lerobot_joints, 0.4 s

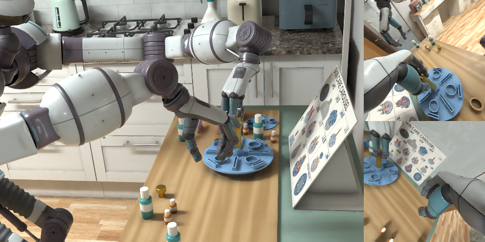R joints 134 61 -91 102 -99 64 -153, 802 -293 213, -1 0 -100, 95 30 -1, 38, tips 21 29 153, 34 87 155, 9 87 155. L joints 116 21 -66 64 108 -90 -65, 846 10 163, 0 0 -100, 31 95 0, 17, tips 21 -39 153, 34 -75 154, 9 -78 155. Torso joints 329. Base. Camera 963 -1377 821, -18 89 -42, 98 16 -8
{"right_j1.pos": 134.0, "right_j2.pos": 61.0, "right_j3.pos": -90.8, "right_j4.pos": 102.3, "right_j5.pos": -99.0, "right_j6.pos": 63.7, "right_j7.pos": -153.2, "right_grip.pos": 32, "right_thumb_x.pos": 21.5, "right_thumb_y.pos": 28.7, "right_thumb_z.pos": 153.0, "right_index_x.pos": 33.8, "right_index_y.pos": 86.6, "right_index_z.pos": 154.6, "right_middle_x.pos": 9.5, "right_middle_y.pos": 87.0, "right_middle_z.pos": 154.8, "left_j1.pos": 115.7, "left_j2.pos": 21.4, "left_j3.pos": -66.5, "left_j4.pos": 63.9, "left_j5.pos": 107.8, "left_j6.pos": -89.8, "left_j7.pos": -64.7, "left_grip.pos": 14, "left_thumb_x.pos": 21.4, "left_thumb_y.pos": -38.8, "left_thumb_z.pos": 153.1, "left_index_x.pos": 34.0, "left_index_y.pos": -75.1, "left_index_z.pos": 154.0, "left_middle_x.pos": 8.6, "left_middle_y.pos": -77.6, "left_middle_z.pos": 154.6, "t1.pos": 329.2, "forward.pos": 0.0, "left.pos": 0.0, "turn_left.pos": 0.0}

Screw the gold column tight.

{"right_j1.pos": 134.1, "right_j2.pos": 61.0, "right_j3.pos": -90.8, "right_j4.pos": 102.4, "right_j5.pos": -99.1, "right_j6.pos": 63.8, "right_j7.pos": -153.1, "right_grip.pos": 32, "right_thumb_x.pos": 21.6, "right_thumb_y.pos": 28.5, "right_thumb_z.pos": 153.0, "right_index_x.pos": 33.8, "right_index_y.pos": 86.4, "right_index_z.pos": 154.8, "right_middle_x.pos": 9.5, "right_middle_y.pos": 87.1, "right_middle_z.pos": 154.8, "left_j1.pos": 114.5, "left_j2.pos": 26.6, "left_j3.pos": -66.6, "left_j4.pos": 74.1, "left_j5.pos": 101.0, "left_j6.pos": -78.2, "left_j7.pos": -42.0, "left_grip.pos": 17, "left_thumb_x.pos": 21.6, "left_thumb_y.pos": -36.8, "left_thumb_z.pos": 152.5, "left_index_x.pos": 34.2, "left_index_y.pos": -77.4, "left_index_z.pos": 154.2, "left_middle_x.pos": 8.5, "left_middle_y.pos": -80.0, "left_middle_z.pos": 154.5, "t1.pos": 329.2, "forward.pos": 0.1, "left.pos": 0.1, "turn_left.pos": 0.0}
